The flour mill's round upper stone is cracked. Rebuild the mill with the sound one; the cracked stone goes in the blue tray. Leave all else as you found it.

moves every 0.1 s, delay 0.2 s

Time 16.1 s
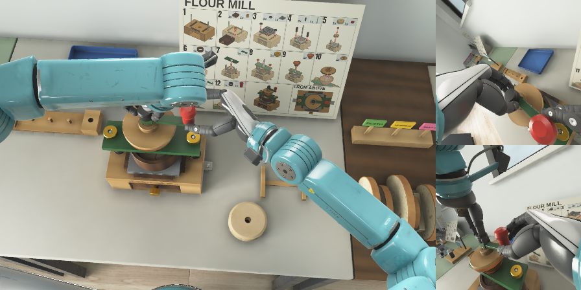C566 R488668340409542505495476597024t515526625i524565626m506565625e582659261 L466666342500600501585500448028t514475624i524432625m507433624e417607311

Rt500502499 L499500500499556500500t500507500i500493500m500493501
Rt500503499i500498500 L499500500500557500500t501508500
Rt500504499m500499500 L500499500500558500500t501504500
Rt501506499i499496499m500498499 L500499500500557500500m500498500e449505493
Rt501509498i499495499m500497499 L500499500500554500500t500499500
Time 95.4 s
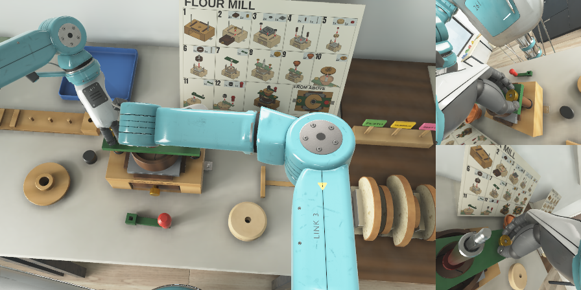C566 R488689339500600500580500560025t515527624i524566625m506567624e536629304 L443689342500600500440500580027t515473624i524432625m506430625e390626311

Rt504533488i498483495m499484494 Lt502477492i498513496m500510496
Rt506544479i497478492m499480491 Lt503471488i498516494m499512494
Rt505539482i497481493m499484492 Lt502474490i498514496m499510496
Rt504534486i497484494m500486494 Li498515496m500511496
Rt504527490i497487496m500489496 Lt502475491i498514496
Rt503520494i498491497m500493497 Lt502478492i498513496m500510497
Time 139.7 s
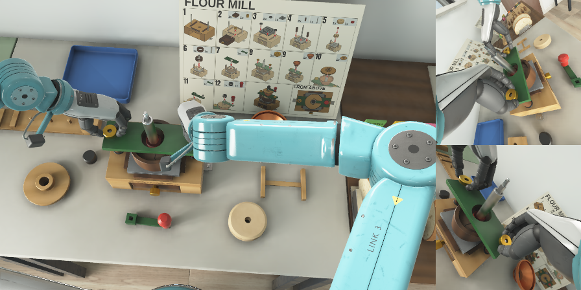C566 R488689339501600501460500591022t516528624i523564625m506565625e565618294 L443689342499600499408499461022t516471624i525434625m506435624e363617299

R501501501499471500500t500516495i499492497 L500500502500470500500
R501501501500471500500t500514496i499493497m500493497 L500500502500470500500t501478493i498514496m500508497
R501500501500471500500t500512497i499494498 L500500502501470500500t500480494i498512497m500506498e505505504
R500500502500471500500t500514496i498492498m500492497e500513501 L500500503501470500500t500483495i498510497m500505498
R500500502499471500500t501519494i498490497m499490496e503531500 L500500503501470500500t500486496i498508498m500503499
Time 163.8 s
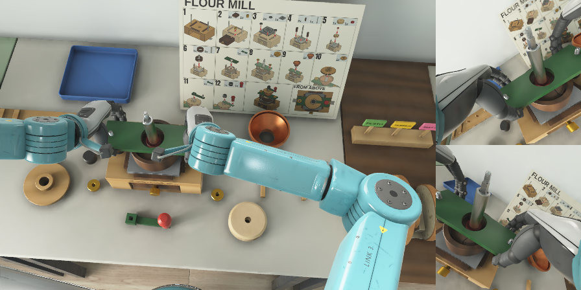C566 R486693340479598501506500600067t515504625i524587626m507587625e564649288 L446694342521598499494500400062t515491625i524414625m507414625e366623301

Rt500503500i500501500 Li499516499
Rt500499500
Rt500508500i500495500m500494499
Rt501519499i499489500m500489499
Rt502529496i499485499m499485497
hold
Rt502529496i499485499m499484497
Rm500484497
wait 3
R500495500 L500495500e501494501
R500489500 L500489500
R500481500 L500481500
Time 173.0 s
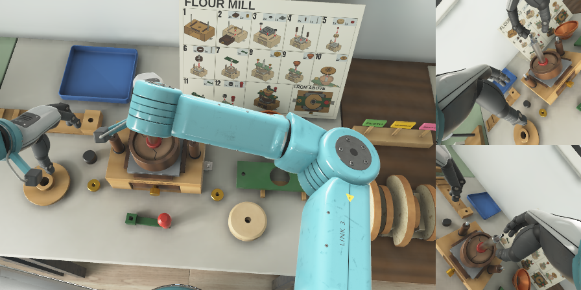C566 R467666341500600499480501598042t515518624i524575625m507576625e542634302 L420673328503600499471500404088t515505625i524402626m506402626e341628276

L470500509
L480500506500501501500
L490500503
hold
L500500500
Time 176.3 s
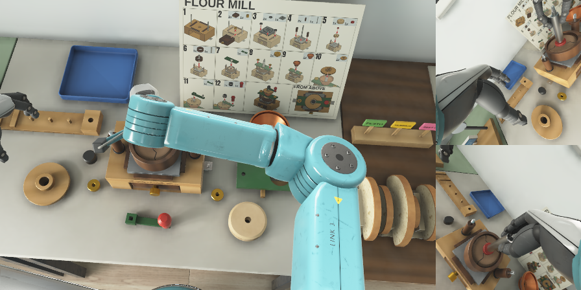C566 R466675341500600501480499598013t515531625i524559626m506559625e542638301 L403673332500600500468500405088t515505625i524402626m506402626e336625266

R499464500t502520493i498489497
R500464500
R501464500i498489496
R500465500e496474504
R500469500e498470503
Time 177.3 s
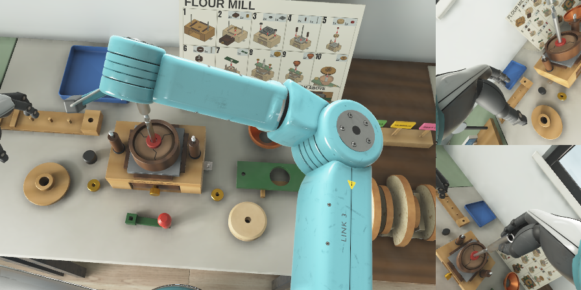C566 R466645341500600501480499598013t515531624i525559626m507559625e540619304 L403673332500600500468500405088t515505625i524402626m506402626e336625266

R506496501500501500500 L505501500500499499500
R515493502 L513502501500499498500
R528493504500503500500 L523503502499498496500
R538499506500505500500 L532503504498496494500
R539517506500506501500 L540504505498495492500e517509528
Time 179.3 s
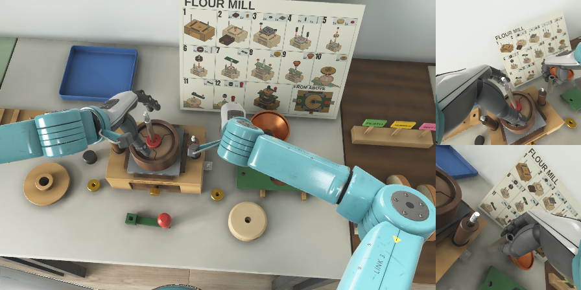C566 R508708348498600503506498600013t516531624i525559626m507559625e569651283 L466681340542591497494500400088t515505625i524402626m506402626e372646300

R500507500t501505499i499497499m500498499e499503499
Rt500499500i500501500m500501500
Rt500499500i500501500
Rt500499500i500502500m500502500
Rt500498500i500502500m500503500
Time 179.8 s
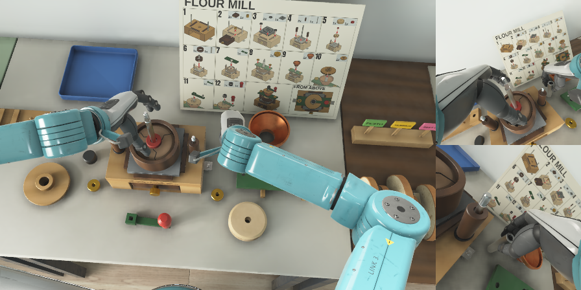C566 R508713348498600503506497600017t516529625i525561626m507560625e568653282 L466681340542590497493500400088t515505625i524402626m506402626e372646299

Rt500495500i500507500m500508500
Rt500489500i500512500m500513500
Ri499512500m500512500
Rt499494500
Rm499503500
hold
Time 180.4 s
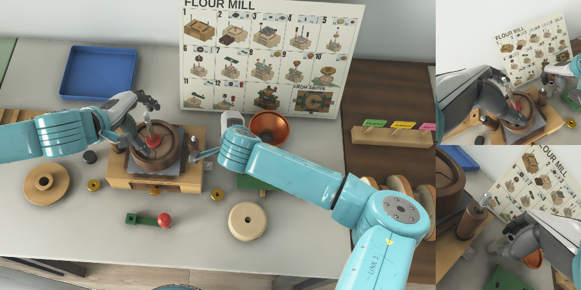C566 R508713348498600503506497600039t516519625i524574626m507574625e568653282 L466681340542590497493500400088t515505625i524402626m506402626e372646299

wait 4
Lt500501499i500498499
Lt500509498i499489496m500494498
Lt499519493i499478489m499483493
Lt499526486i498473484m498474487
Lt501523484i498478485m498475485
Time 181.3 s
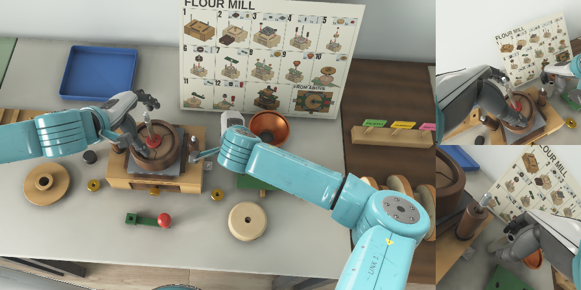C566 R508713348498600503506497600042t515518625i524575626m506575625e568653282 L466681340542590497493500400096t515513623i523392622m506396623e372646299

Lt499514488
Lt500506493m500492494
Li500499499m500497498
hold
R500496500 L501503500t500495505i500506505m500505504
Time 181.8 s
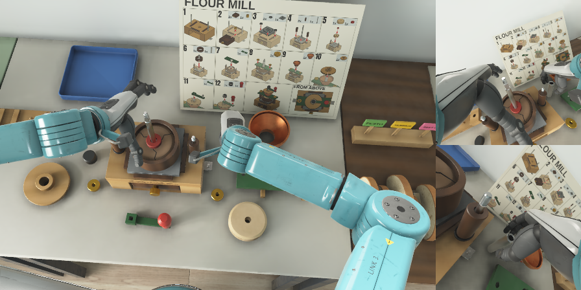C566 R508713348498600503506497600042t515518625i524575626m506575625e568653282 L466681340542590497493500400096t515536606i521370607m504370608e372646299

R500490500 L500508500t500490508i500510508
R501481499 L500514500t500491508i500505504m500505504
R501472499 L499518500t500498502i500505504m500504504
R505466494500498500500 L500520500t500501500m500504504
R510465486499495500500 L500520500t500501499m500504503e501507497
R517465479499493499500 L500520500t500498501e501507497
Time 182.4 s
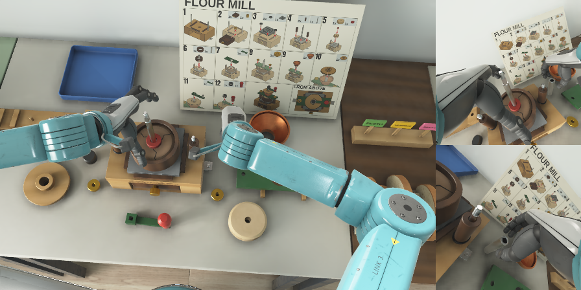C566 R508703348498600503506497600042t515518625i524575626m506575625e571649283 L466687340542590497493500400096t515528614i521378614m504376614e372650298

R522466474499492499500 L500520500t500501500m500501500e500508496
R524467471499491499500 L500519500500499500500t500497502i500504502m500502501
R524466470498490499500 L500518499t500499501i500500501m500500501
R522469471498491499500e526474471 L500515500i500502501m500501501
R520472475499492499500 L500513500m500501501
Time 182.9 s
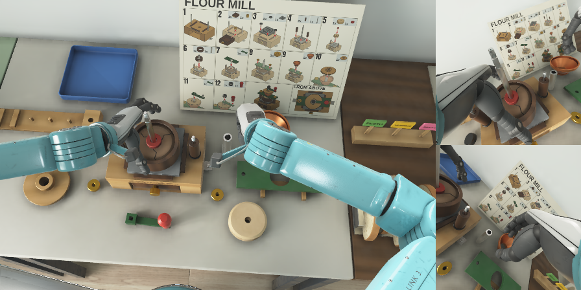C566 R519686336499600502492498600042t515518625i524575626m506575625e586637271 L466697340542591497494500400096t515527614i521381616m504380616e373654296

R516478480499494500500 L500508500t500496503i500506504m500505504
R511485486499496500500 L500504500t500495503i500503503
R506491492499497500500 Li500504503m500505504
Lt500497501i500506503m500506503
Lt500498501i500502501m500506503
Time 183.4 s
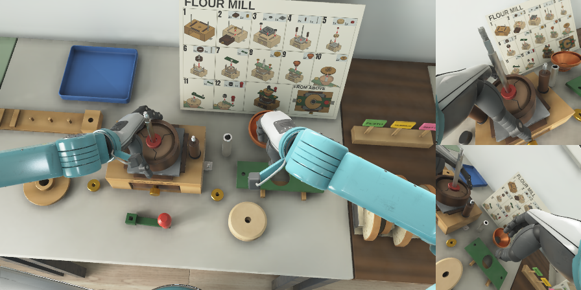C566 R527674325500600501481499598042t515518625i524575626m506575625e594629261 L466702340542591497494500400096t515523617i521385619m504384620e373656295

R500500500 Lt500497501m500506503
Lt500497502m500505503
Lm500505502
Lt500497502m500500499
Lt500495503m500500499
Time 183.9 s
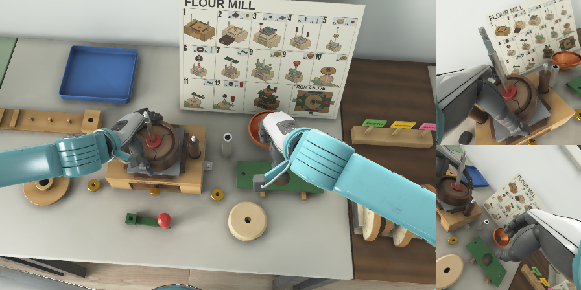C566 R527673324500600500480500598042t515518625i524575626m506575625e594629260 L466702340542591498494500400096t515519620i521387620m504391625e373656295

Lt500495503
Lt501495501i500504501m500503501
Lt500493501i500505502m500505501
Lt500493502i500507503m500507502
Lt499494502m500507502
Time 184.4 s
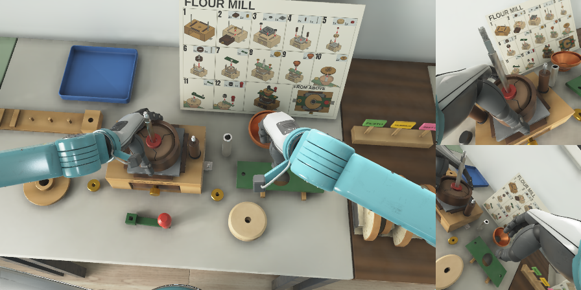C566 R527673324500600500480500598042t515518625i524575626m506575625e594629260 L466702340542591497494500400096t515516621i521387620m504391624e373655295

Lt500492503i500506503
L500501499
L500500499t500489503i499507502m500506501
L500497500
L500491500t500488503i499509503m500508501
L500482500t500487503
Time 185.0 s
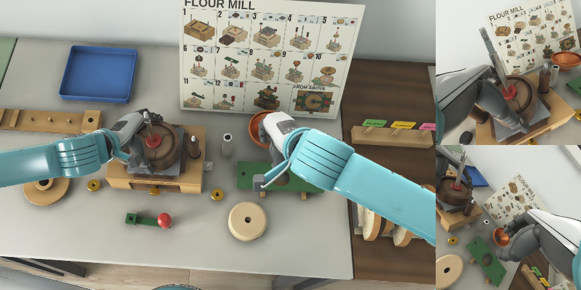C566 R527673325500600500480500598042t515518625i524575626m506575625e594629260 L466701340542591498494500400096t515515622i521389621m504392625e373655295

L500475500
L501470500t500485503i500510503m500509501
L500467500t500485503i500511503e499482509
L500466500
L500466500
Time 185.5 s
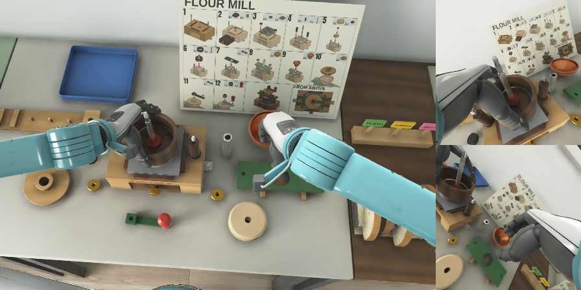C566 R527673325500600500480500598042t515518625i524575626m506575625e594629260 L466688340542591498494500400096t515513622i521389621m504392625e372650298

L500466500i499511504m501511502
L501466500
L501466500
L500466500e502481507
L500466500t498488502i499513504e502479507
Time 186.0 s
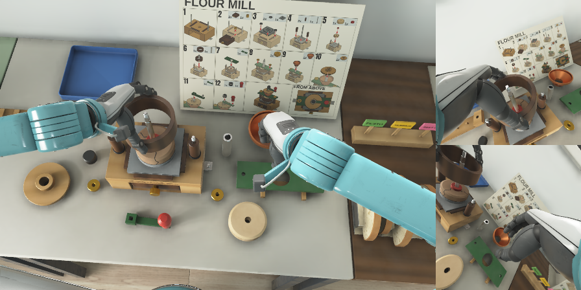C566 R527673325500600500480500598042t515518625i524575626m506575625e594629260 L466671340542591497494500400096t516512622i521388621m504391625e373641302

L500468500
L500474500
L500482500
L500491500
hold
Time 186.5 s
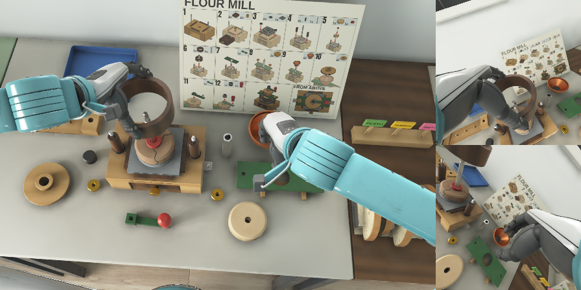C566 R527673325500600500480500598042t515518625i524575626m506575625e594629260 L466656340542591497494500400096t515512622i521388621m504391625e374633304

L500499501
hold
hold
R495496502500501501500 L495497495500502500500
R487491504500502502500 L490495490500504501500
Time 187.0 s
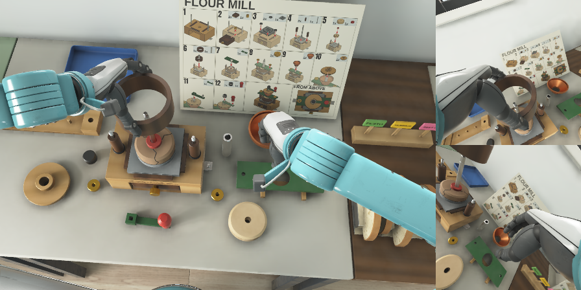C566 R527673325500600500480500598042t515518625i524575626m506575625e594629260 L466655340542591497494500400096t515512622i521388621m504391625e374633304

R477483507500502504500 L481493482500508501500
R468477509499503506500 L474494476500511500500t497488502i500513504
R460474511499504508500 L468503470500515500500
R455474513500504508500e475495538 L466516468500518500500
R452478514500505509500e469495539 L469530471500518500500
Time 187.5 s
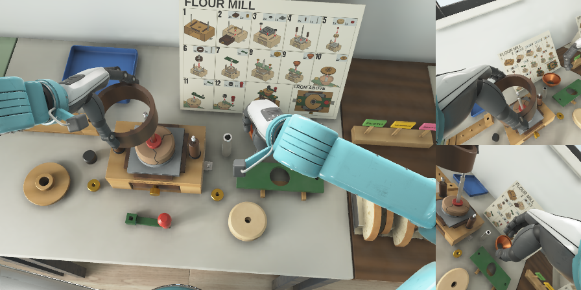C566 R514664328491600499485499599042t515518625i524575626m506575625e587629272 L455654330541591491478500402096t515512622i522388621m504391625e361632297

R449482514500505509500e466498538 L474540475500516500500
R448489515500504509500e463502535 L477546478499516501500
R448495515500504509500e461504531 L478547479499515501500
R447501515500505509500e461508527 L479547480500515500500
R449508514500505510500e461512522 L479547479500515500500
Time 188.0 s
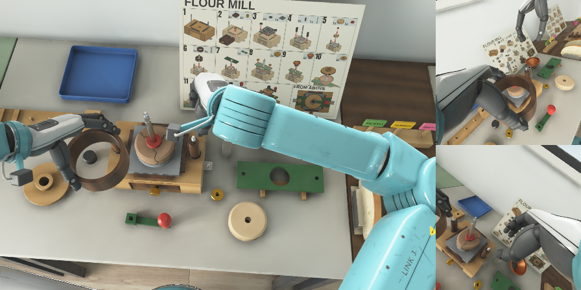C566 R487656335476597500493499600042t515518625i524575626m506575625e569629291 L442674316536591480450500413096t514512622i522388621m504391625e344637278

R456521513500505511500e470521513 L478547480500515500500t499489502i498514504m501513501
R465535510500506511500e478529505 L478547480500515501500
R479544506500505510500e490533496 L479547480500515501500
R492544502500504508500 L480546480500514500500
R500535500500503506500 L483545483500512500500
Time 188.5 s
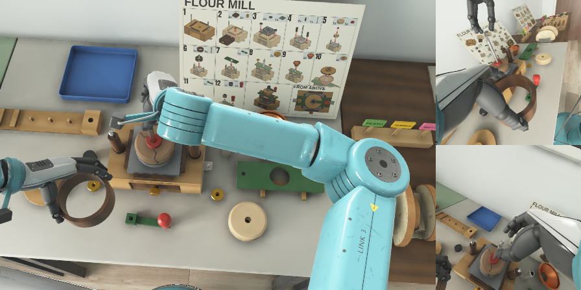C566 R465669341459591501503500600042t515518625i524575626m506575625e554640297 L431699304528591471429500430096t514513622i521389621m504392625e338639266

R501524500500502504500 L486543486500510501500
R501512500 L492536492500506501500
L497529497
L499521500
R500500500 L500515500t499492502i499509504m501509502
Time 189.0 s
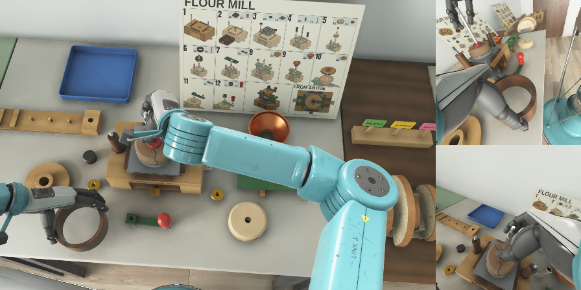C566 R465679341454589502506500600042t515518625i524575626m506575625e556648293 L425719298524591467420499441096t514513622i521389621m504392625e340644264

L500507501t500497501i500503502m500503501
Lt500501500i500500499m500499500
Li500500499m500499499
Lt500501500i499499498m500498498
Li500498498m500498498
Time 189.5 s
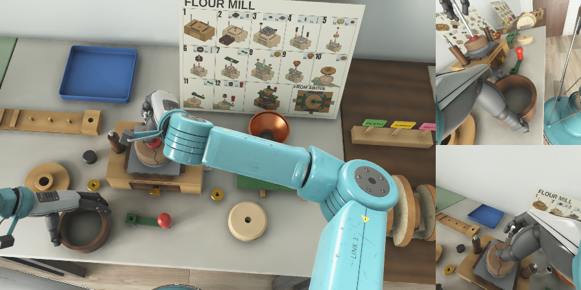C566 R465679341454589502506500600042t515518625i524575626m506575625e556648293 L425723298524591467420500440096t514516621i522388620m504390625e341646265

Lt500503499i500494496m500495496
Lt501510494i500487491m500490493
Lt503514490i500487490m500490492
Lt499509493i499492494m500494496
Lt500502497i500499499m500499499
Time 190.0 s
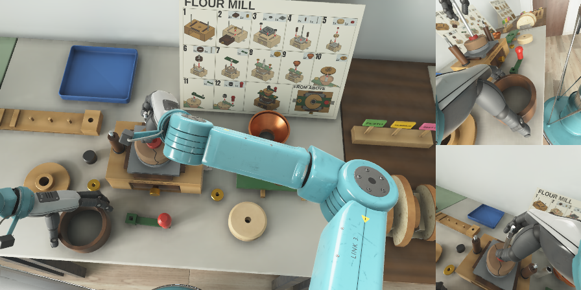C566 R465679341454589502506500600042t515518625i524575626m506575625e556648293 L425723298524591467420499440096t516525617i522376611m504381617e341646265

Lt499498501i500503503
Li500504504
Lt500499501i500504504
Li500504503
hold
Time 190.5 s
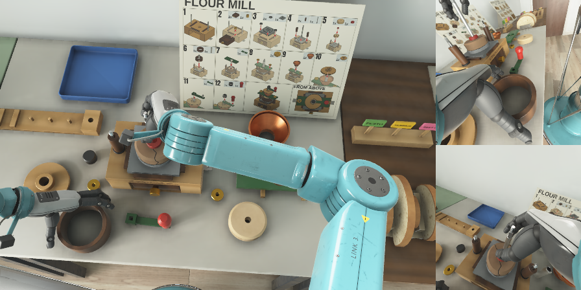C566 R465679341454589502506500600042t515518625i524575626m506575625e556648293 L425723298524591467420499440096t515527614i521377613m504379616e341646265

Li500502501
Li500501501
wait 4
Rt500497501i499504501m500496498
Rt500488501i497514501m499482487
Rt500478500i495524500m499470468
Rt500474498i494525497m500475458
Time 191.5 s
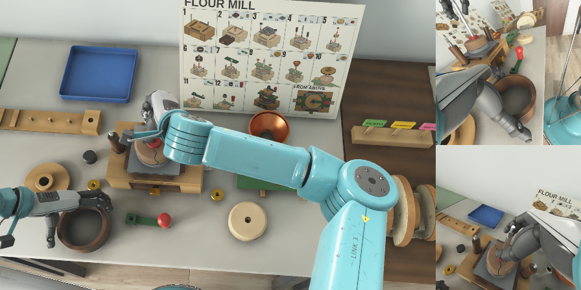C566 R465679341454589502506500600045t515514625i523581627m506569622e556648293 L425723298524591467420499440096t515526615i521380615m504379616e341646265

Ri494516496m500486464
Rt500490498m501496483
Rm501498493
Rm501500496
R500501500t501503501i500498500 L500499500
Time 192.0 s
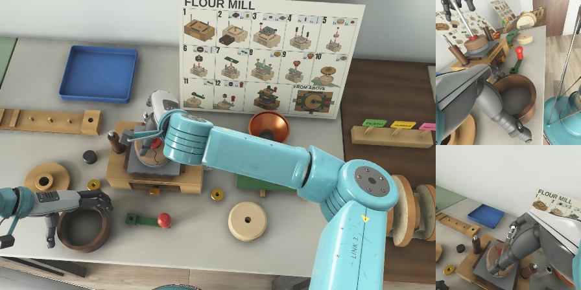C566 R465679341454589502506500600069t515488623i515601625m506543578e556648293 L425723298524591467420499440096t515526615i521380615m504379616e341646265

R500506500t500508501i500493500 L500493500
R500513500t500514501i500490500 L500485500
R500517500t500513499 L499475502501499500500e494485499
R500519500501500501500t500510495i500492491 L496467506502497502500
R500520500t500510489i500489484 L491463514503493504500
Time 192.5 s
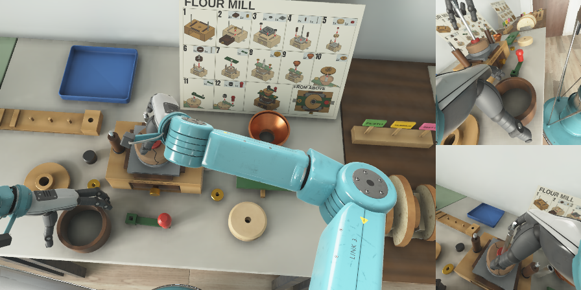C566 R465684341454589502506500600051t515501624i515591626m506543574e555650292 L424717299524592468420500440096t515526615i521380615m504379616e339643264

R500520500t501511484i501489483 L486462522505489506500
R500520500t500505490i500497492e499506497 L483462528506486508500
R500519501t500505492i500498496 L481463531507484509500
R500518501t499502499i500499500 L481463532507483509500
R500517500t500504499i501496499m500500498 L480463532507483509500
